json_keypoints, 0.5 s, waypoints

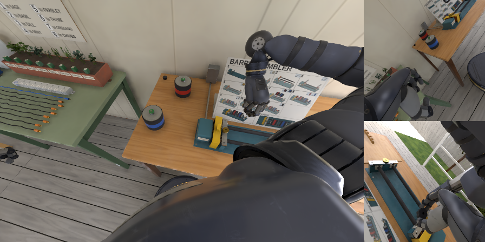R 264 -401 1017, 0 0 -100, -97 25 0, 22, tips 15 26 124, 23 63 126, 6 63 125, -10 43 56, -22 42 51. L 388 403 1040, 0 0 -100, -50 86 0, 21, tips 17 -22 106, 17 -73 107, 6 -43 74, -10 -40 66, -22 -39 59. Base. Camera 112 -29 1407, 47 -22 -85, -43 -90 0
{"right": {"points": [264.5, -400.8, 1136.8, 284.7, -405.9, 1016.8, 244.0, -395.3, 1016.8], "thumb": [15.0, 25.9, 124.5], "index": [23.5, 63.0, 125.6], "middle": [5.7, 62.8, 125.4], "ring": [-10.1, 43.2, 55.9], "little": [-21.9, 41.6, 51.3]}, "left": {"points": [387.6, 403.5, 1160.1, 377.2, 421.4, 1040.1, 398.1, 385.6, 1040.2], "thumb": [16.8, -21.5, 106.1], "index": [17.0, -72.7, 107.2], "middle": [6.5, -43.3, 74.4], "ring": [-9.8, -40.2, 65.9], "little": [-21.5, -38.7, 59.1]}, "base": [0.0, 0.0, 0.000]}

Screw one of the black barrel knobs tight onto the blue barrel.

{"right": {"points": [264.1, -400.9, 1136.7, 277.1, -404.1, 1016.7, 251.0, -397.2, 1016.7], "thumb": [15.9, 44.6, 119.5], "index": [22.0, 54.4, 123.0], "middle": [5.4, 54.1, 122.2], "ring": [-10.4, 42.6, 56.0], "little": [-21.2, 40.7, 52.1]}, "left": {"points": [387.3, 403.3, 1160.4, 376.9, 421.3, 1040.4, 397.9, 385.4, 1040.4], "thumb": [16.3, -20.9, 106.4], "index": [17.2, -73.4, 107.6], "middle": [6.5, -43.3, 74.5], "ring": [-9.8, -40.2, 65.8], "little": [-21.3, -38.8, 59.1]}, "base": [0.1, 0.0, 0.257]}
